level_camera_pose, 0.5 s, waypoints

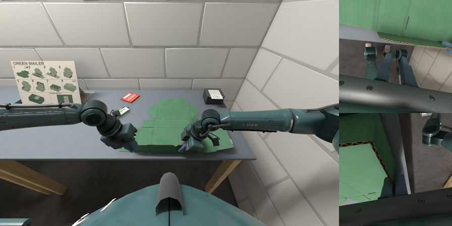R 54 469 274, -42 91 0, -1 0 -100, 3. L -143 415 244, 35 94 0, 94 -35 -1, 20. Base. Head 0 42. Camera 510, 0 67 74, 100 0 0
R513617319458591500499500400003 L464604311535594500594465499020 B500500500 E500500

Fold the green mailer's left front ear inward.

R513617318458591500499499400000 L462617322535594500594465499000
